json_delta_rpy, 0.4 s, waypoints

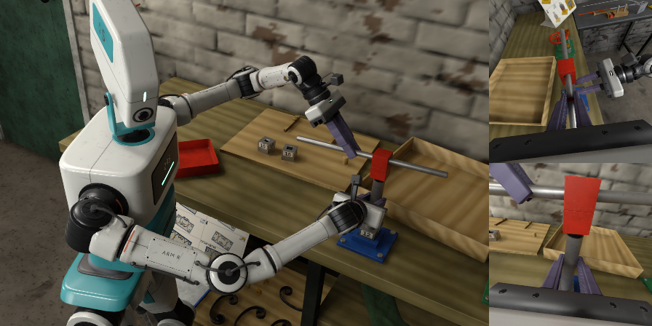R 687 154 153, 39 84 -38, 91 -42 0, 31. L 610 189 279, 62 -25 -74, -39 -92 -1, 16. Base. Camera 503 -999 1025, -13 82 -56, 99 17 2

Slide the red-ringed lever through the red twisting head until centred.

{"right": {"position": {"x": 0.0, "y": 0.1, "z": 0.0}, "grip": 0.00}, "left": {"position": {"x": 3.4, "y": -1.8, "z": 4.3}, "rotation": {"roll": 1.4, "pitch": 2.9, "yaw": 0.0}, "grip": 0.00}}
